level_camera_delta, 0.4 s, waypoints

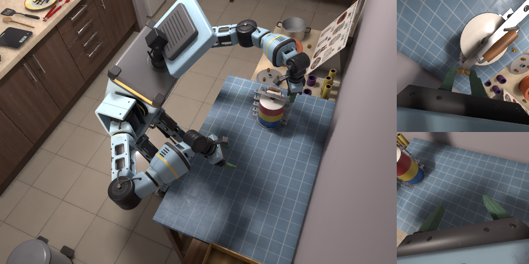R 28 1172 681, 61 78 11, 18 -1 -98, 92. L 322 1171 981, 0 100 0, -8 0 100, 32. Base. Camera 1376, -7 82 57, 100 9 0

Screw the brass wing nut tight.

R500500500 L500500500501542501515
